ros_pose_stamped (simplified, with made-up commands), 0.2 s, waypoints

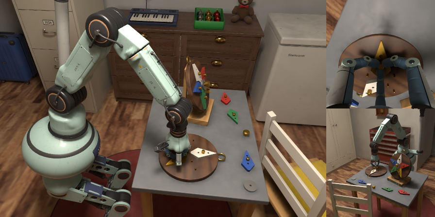R 386 -206 31, 0 0 -100, 1 100 0, 9, tips 0 -12 132, 11 6 132, -11 6 132. Base. Camera 281 -844 828, 6 77 -64, 100 -8 0
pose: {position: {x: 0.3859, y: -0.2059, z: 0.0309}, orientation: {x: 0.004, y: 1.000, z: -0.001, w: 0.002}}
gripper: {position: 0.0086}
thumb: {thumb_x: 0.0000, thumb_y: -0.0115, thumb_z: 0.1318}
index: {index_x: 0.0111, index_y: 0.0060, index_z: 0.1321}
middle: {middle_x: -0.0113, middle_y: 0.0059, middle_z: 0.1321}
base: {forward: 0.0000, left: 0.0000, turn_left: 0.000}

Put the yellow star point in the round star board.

pose: {position: {x: 0.3861, y: -0.2049, z: 0.0451}, orientation: {x: 0.003, y: 1.000, z: -0.001, w: 0.002}}
gripper: {position: 0.0157}
thumb: {thumb_x: 0.0000, thumb_y: -0.0160, thumb_z: 0.1318}
index: {index_x: 0.0150, index_y: 0.0078, index_z: 0.1322}
middle: {middle_x: -0.0152, middle_y: 0.0086, middle_z: 0.1322}
base: {forward: 0.0003, left: -0.0001, turn_left: 0.000}
